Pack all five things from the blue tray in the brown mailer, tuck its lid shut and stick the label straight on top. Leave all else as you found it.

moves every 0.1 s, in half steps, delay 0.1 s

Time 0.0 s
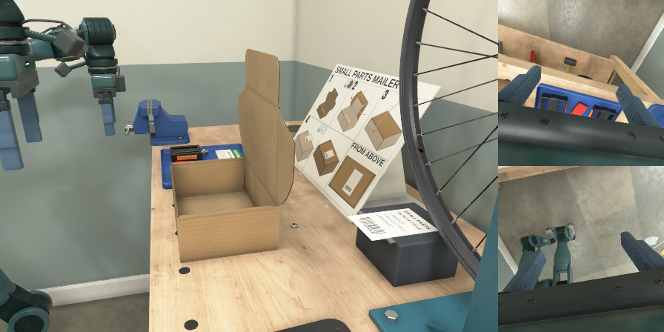C521 R426543370499600500531500405110e378482313 L419560469500600500470500595110e373514528

hold
B501498500
B504494499
B508488497
B512482496
B516476495
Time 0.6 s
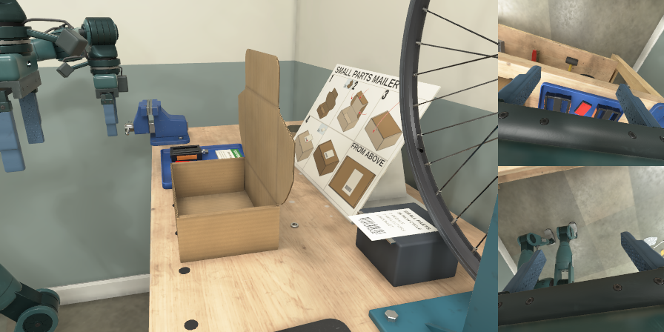C521 R429542367500600500531500405110e380482311 L422560466500600500471500596110e375514526

B519472494
B521468493
B522465493
B523464493
B524464493
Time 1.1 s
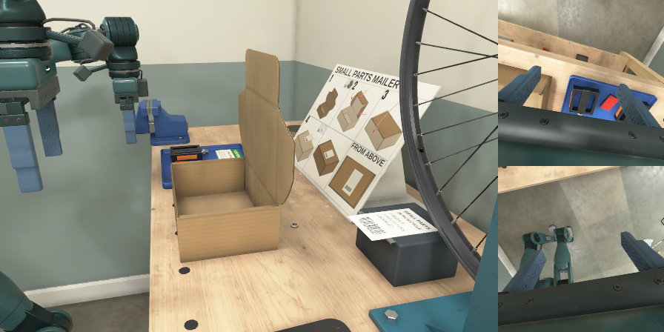C521 R443543352499600500528500404110e391482298 L438560451500600500473500596110e392514513

B524464492
B523465492
B521468493
B518472494
B515477495
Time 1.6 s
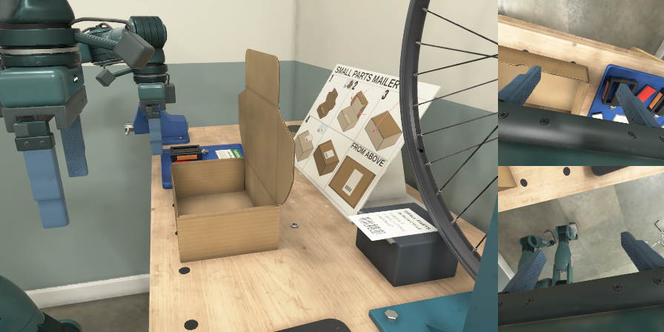C521 R458543335499600500526500403110e405482282 L456560434500600500475500597110e412514497

B512482496
B509487498
B504493499
hold
hold
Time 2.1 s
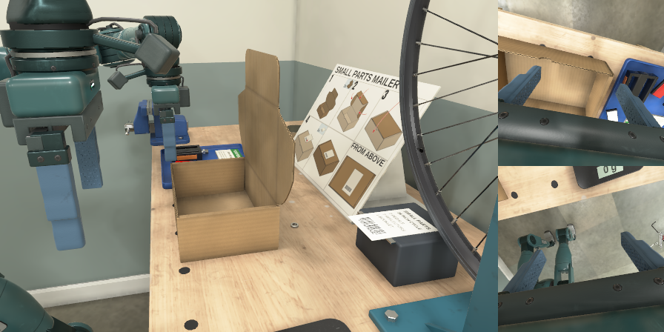C521 R464543328499600500525500403110e412482274 L463560427500600500476500597110e421514489

hold
hold
hold
hold
L499500504500500500460
L501500524500498500460
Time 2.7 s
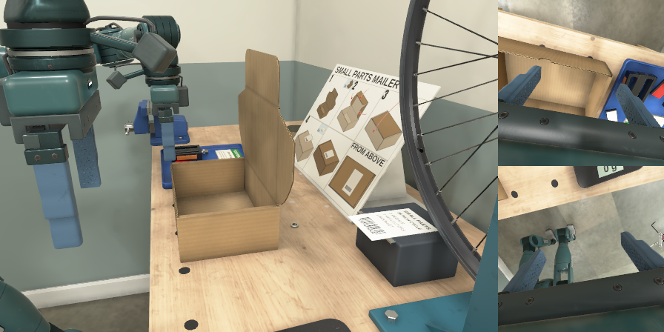C521 R463543328499600500525500403110e411482274 L462560427500600500476500597110e420514489

L505498549500498500460
L506496576500496500460
L507496592500496500460
L508498600500496500460
L508498600500496500461
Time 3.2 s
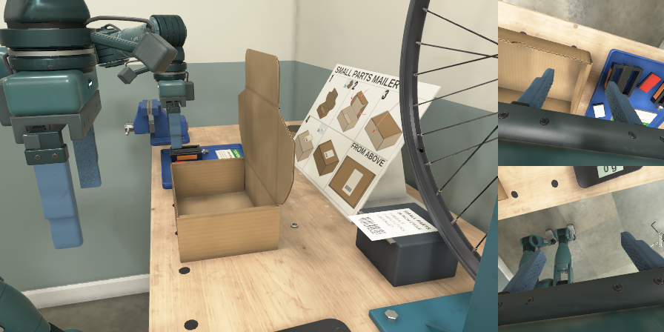C521 R463543328499600500525500403110e411482274 L463559441500600500474500597071e414515497

L508496600500494500500
L509496596
L506498583502496501500
L505498565
L503498535
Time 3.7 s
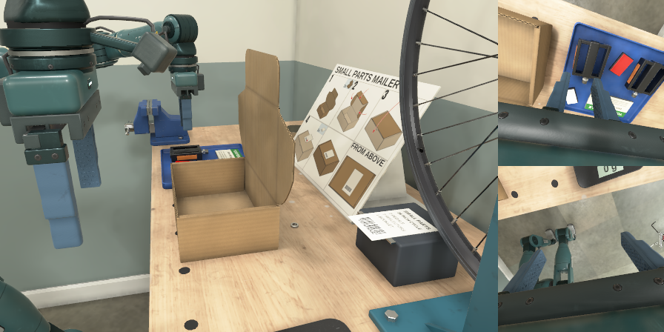C521 R463543328499600500525500403110e411482274 L465558465500600499471501596032e403516507

L501500511
hold
L500500500
R500502500
R500510500e500510500 L500510500e497504500
R500526500e500526500 L500526500e497520500
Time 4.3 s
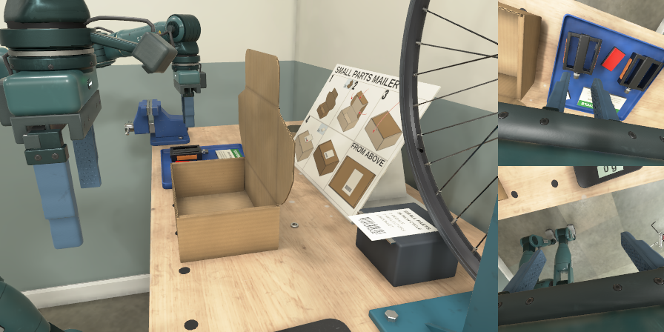C521 R463543328499600500525500403110e411482274 L466558471500600500470500595032e402517508

R500542500e500540500 L500542500e499538502
R500550500e501546498 L500550500e499548502
R500550500e501546498 L500550500e499546502
R500544500e500544500 L500544500e499544502
R500534500e499540502 L500532500e500538500
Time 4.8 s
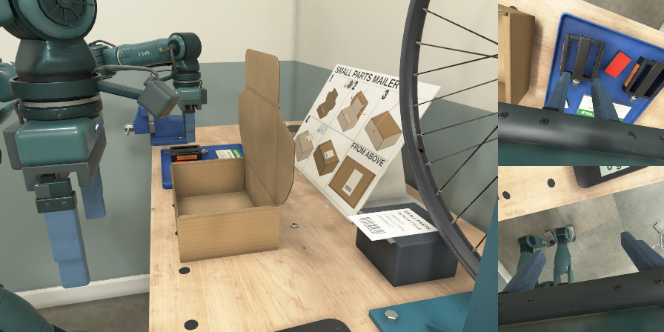C521 R463553328499600500525500403110e412492274 L466569471500600500470500595032e401526508

Re499524502 L500516500e500524500
hold
hold
R500502500
hold
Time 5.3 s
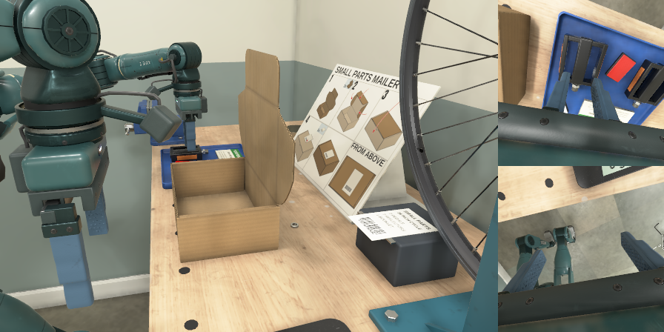C521 R463557328499600500525500403110e411497274 L466573471500600500470500595032e402531508

L500504500
L500518500500498500500
L500538500
L500556500
L500564500500500497500
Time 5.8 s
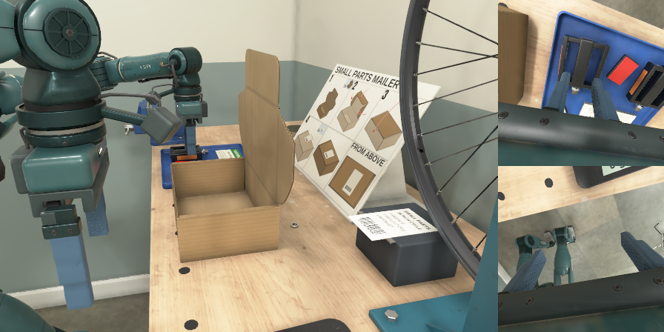C521 R463558328499600500525500403110e412497274 L466577471500600500469500595032e401533508

L500560500
L500550500
L502532501
L500516500500500500468
L500508500
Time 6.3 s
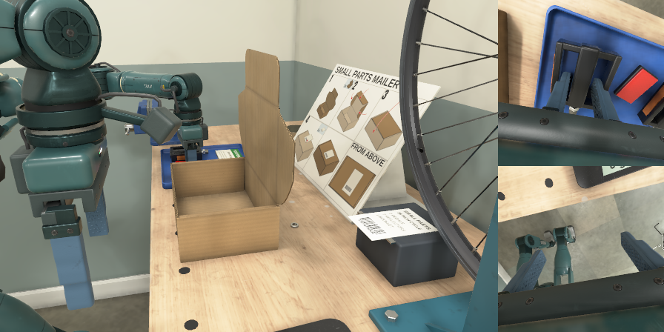C521 R463558328499600500525500403110e412497274 L466591471501600500469500595032e401538509

hold
hold
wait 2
L500478500
L500448500
L501416498
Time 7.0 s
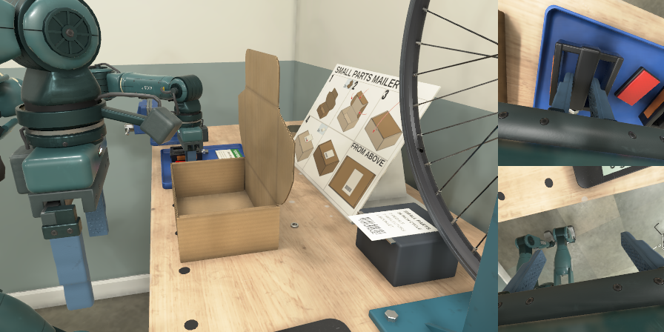C521 R463558328499600500525500403110e412497274 L466591471501600500469500595024e401538509

L503404492
L512410469
L522430443500502500500e542460462
L530458419500504500500
L534480408
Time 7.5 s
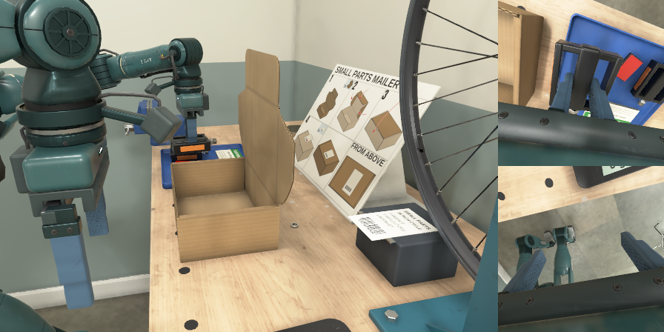C521 R463558328499600500525500403110e412497274 L468569465501600500470500595024e406529505

L538494403500504500500
L539498401500504500500
L537500402500504500500
L537502402
L537504402498504499500
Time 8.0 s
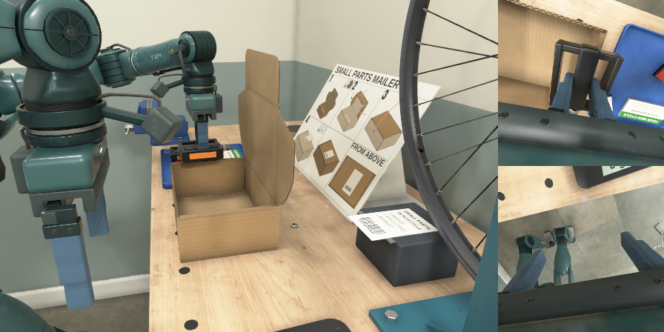C521 R463558328499600500525500403110e412497274 L478566440500600500473500596024e421526487

L538504403
L537502404501504498500
L536502406501504498500
L530502417498504499500
L525502436
